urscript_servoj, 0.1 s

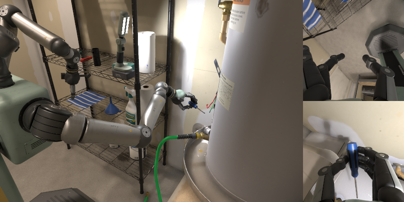R joints 54 32 -39 71 -2 -77 56, 817 -437 759, 62 -57 -54, 49 -25 83, 18, tips 0 -19 144, 23 16 146, 0 17 146, -23 17 147. L joints 149 10 -116 122 -70 46 -116, 382 106 866, 1 32 -95, -55 -79 -27, 45, tips 0 33 145, 23 -103 129, 0 -30 146, -23 -101 131. Torso joints 459. Camera -194 -815 1355, 73 49 -48, 55 -83 0
servoj([0.9465, 0.5607, -0.6748, 1.2462, -0.0387, -1.3358, 0.9757]) # right
rq_move(218) # right
set_thumb([0.000, -0.019, 0.144]) # right
set_index([0.023, 0.016, 0.146]) # right
set_middle([0.000, 0.017, 0.146]) # right
set_ring([-0.023, 0.017, 0.147]) # right
servoj([2.6052, 0.1783, -2.0328, 2.1220, -1.2295, 0.8099, -2.0324]) # left
rq_move(164) # left
set_thumb([0.000, 0.033, 0.145]) # left
set_index([0.023, -0.103, 0.129]) # left
set_middle([0.000, -0.030, 0.146]) # left
set_ring([-0.023, -0.101, 0.131]) # left
set_torso([0.459])

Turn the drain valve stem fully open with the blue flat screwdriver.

servoj([0.9592, 0.5343, -0.7456, 1.1292, 0.0737, -1.3272, 1.0550]) # right
rq_move(249) # right
set_thumb([0.000, 0.008, 0.131]) # right
set_index([0.023, -0.001, 0.139]) # right
set_middle([0.000, 0.001, 0.140]) # right
set_ring([-0.023, 0.001, 0.140]) # right
servoj([2.6052, 0.1790, -2.0327, 2.1221, -1.2294, 0.8107, -2.0325]) # left
rq_move(163) # left
set_index([0.023, -0.102, 0.130]) # left
set_ring([-0.023, -0.104, 0.128]) # left
